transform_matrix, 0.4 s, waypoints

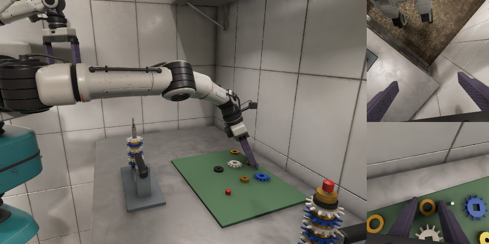R 591 -617 878, 14 -40 -91, -94 -34 0, 44. L 427 107 1200, 0 0 -100, 0 100 0, 128. Base. Camera -247 -697 1272, 88 38 -29, 39 -92 -1
right matrix: 0.310 -0.940 0.143 0.591 -0.852 -0.341 -0.398 -0.617 0.423 0.002 -0.906 0.878; gripper: 0.044
left matrix: -1.000 -0.002 0.001 0.427 -0.002 1.000 -0.001 0.107 -0.001 -0.001 -1.000 1.200; gripper: 0.128
base: 0.000 0.000 0.000

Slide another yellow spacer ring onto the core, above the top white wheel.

right matrix: 0.310 -0.939 0.147 0.591 -0.850 -0.343 -0.399 -0.617 0.426 -0.002 -0.905 0.878; gripper: 0.029
left matrix: -1.000 -0.002 0.001 0.427 -0.002 1.000 -0.001 0.108 -0.001 -0.001 -1.000 1.200
